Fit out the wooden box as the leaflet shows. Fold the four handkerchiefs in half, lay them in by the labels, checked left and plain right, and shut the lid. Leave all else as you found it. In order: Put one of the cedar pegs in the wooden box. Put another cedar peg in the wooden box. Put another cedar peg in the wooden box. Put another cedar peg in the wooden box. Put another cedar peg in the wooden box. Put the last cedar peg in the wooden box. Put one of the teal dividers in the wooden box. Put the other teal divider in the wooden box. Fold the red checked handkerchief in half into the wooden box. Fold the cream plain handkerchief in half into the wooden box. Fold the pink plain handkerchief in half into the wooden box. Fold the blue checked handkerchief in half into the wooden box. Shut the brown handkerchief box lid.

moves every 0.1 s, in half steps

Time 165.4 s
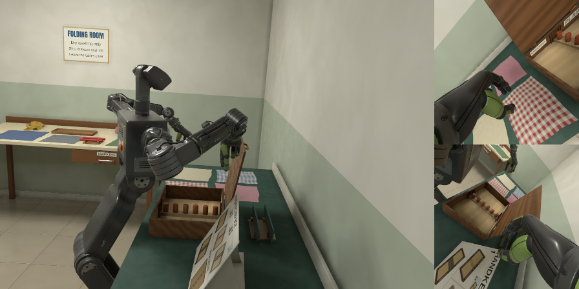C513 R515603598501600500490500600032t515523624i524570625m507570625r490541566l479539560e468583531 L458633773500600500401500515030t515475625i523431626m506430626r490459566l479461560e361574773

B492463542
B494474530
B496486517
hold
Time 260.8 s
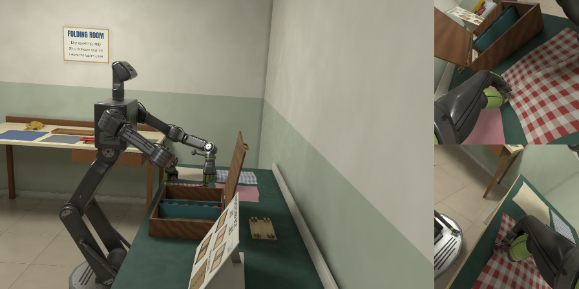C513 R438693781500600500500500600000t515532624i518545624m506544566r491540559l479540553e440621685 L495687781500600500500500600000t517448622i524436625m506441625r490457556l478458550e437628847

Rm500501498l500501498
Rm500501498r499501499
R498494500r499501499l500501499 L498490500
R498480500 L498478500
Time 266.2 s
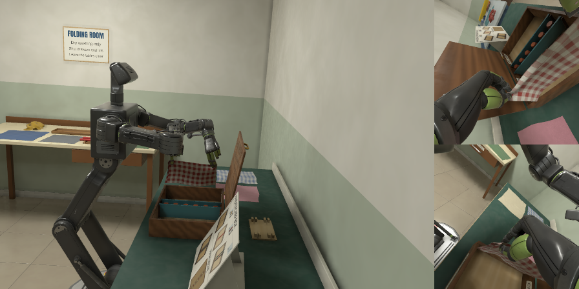C513 R449642733500600500500500600000t515532624i518546624m506545563r490543556l478542551e456592634 L504640734537593500501500600000t517449622i524436625m506441625r490457556l478458550e447611816

hold
hold
hold
hold
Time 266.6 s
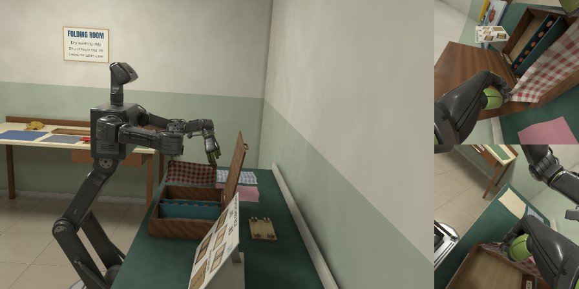C513 R449642734500600500500500600000t515532624i518546624m506545563r490543556l478542551e456592634 L504640734537593500500500600000t517449622i524436625m506441625r490457556l478458550e447611816

hold
hold
hold
hold
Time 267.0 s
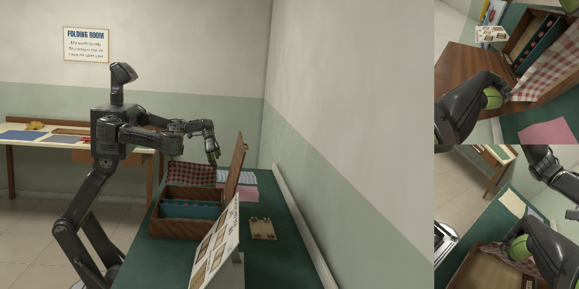C513 R449642733500600500500500600000t515532624i518546624m506545563r490543556l478542551e456592634 L504640734537593500500500600000t517449622i524436625m506441625r490457556l478458550e447611816

hold
R500508498 L498508498500500498500
R500520498 L500520500
R502530498 L502530500500500496500
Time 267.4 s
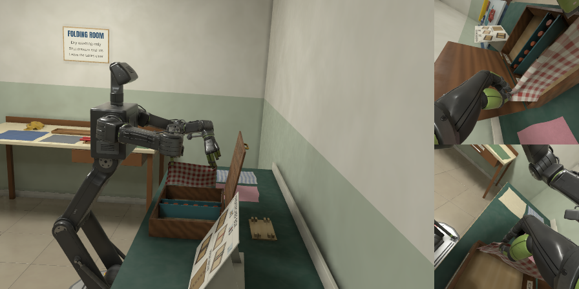C513 R449644733500600500500500600000t515532624i518546624m506545563r490543556l478542551e456594634 L505642734538592500501500600000t517449622i524436625m506441625r490457556l478458550e446613817

R504536496 L502536500500500494500
R504538496 L502538500500500494500
R504538498 L502538500500500494500
R504536496 L502536498500500494500
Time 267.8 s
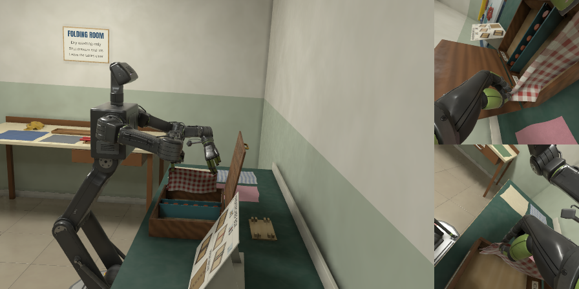C513 R450652733500600500500500600000t515532624i518546624m506545563r490543556l478542551e455599633 L506651734542591500501500600000t517449622i524436625m506441625r490457556l478458550e444617817

R502536492 L502536496500500496500
R500532484 L502534488
R500528478 L500530478500500498500
R498526472 L498526472
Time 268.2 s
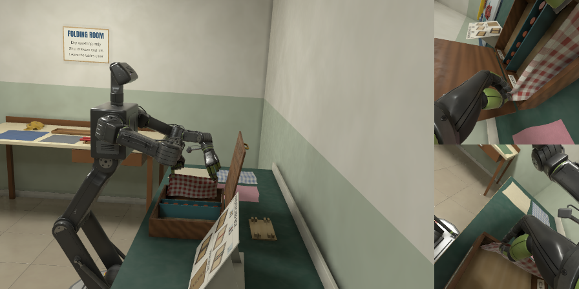C513 R451660730500600500500500600000t515532624i518546624m506545563r490543556l478542551e453603631 L507658732544590500501500600000t517449622i524436625m506441625r490457556l478458550e443621815

R496524468 L496524468
R496524468 L496524468
R498526470 L496524470
R498526470 L498524472
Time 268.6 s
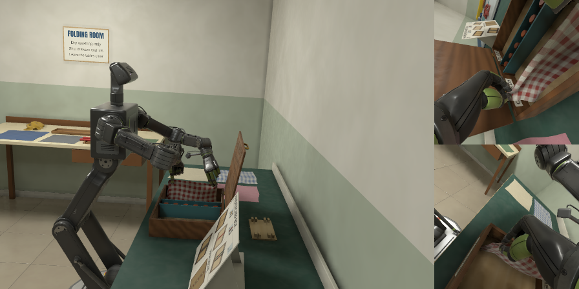C513 R451665724500600500500500600000t515532624i518546624m506545563r490543556l478542551e450606625 L506664725544590500501500600000t517449622i524436625m506441625r490457556l478458550e445624810

R498526470 L498526470
R498526472e486500478 L498528470
R498528472e486502480 L498528472
R498528472 L496526472
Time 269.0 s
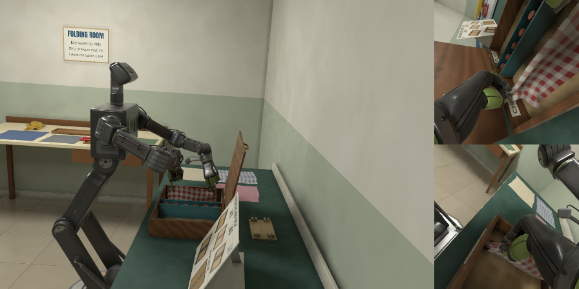C513 R451672717500600500500500600000t515532624i518546624m506545563r490543556l478542551e446607620 L506671719544590500501500600000t517449622i524436625m506441625r490457556l478458550e446627804

R498528472 L496526472
R498528472 L496526472
R498528472 L498526474
R498528474 L498526472
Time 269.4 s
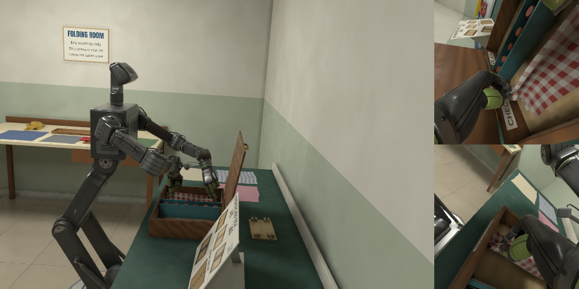C513 R451678711500600500500500600000t515532624i518546624m506545563r490543556l478542551e442609615 L506677713544590500501500600000t517449622i524436625m506441625r490457556l478458550e446631799

R496526474 L498528472
R498526472 L498528474
R498526474 L498524474
R498522480 L498518480
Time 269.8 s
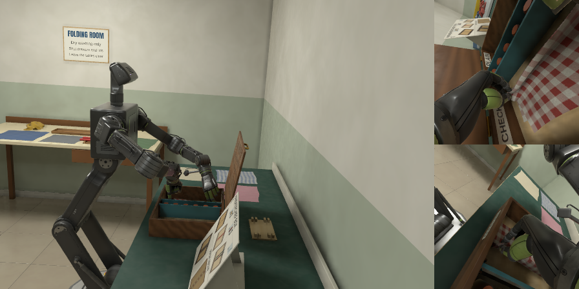C513 R450684705500600500500500600000t515532624i518546624m506545563r490543556l478542551e438610611 L506683707544590500501500600000t517449622i524436625m506441625r490457556l478458550e446633793

R498514488 L496514486
R498504494 L496506494
hold
R498498502
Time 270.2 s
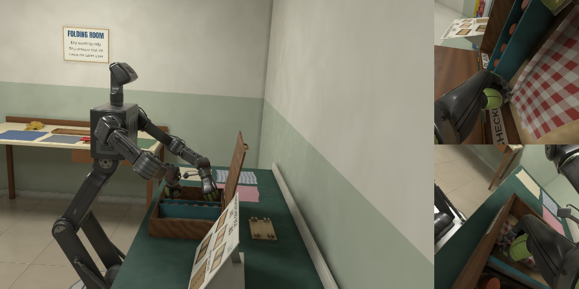C513 R450686703500600500500500600000t515532624i518546624m506545563r490543556l478542551e437611610 L506685704544590500501500600000t517449622i524436625m506441625r490457556l478458550e446634791

hold
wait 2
L500498502
R498498504
L498498502
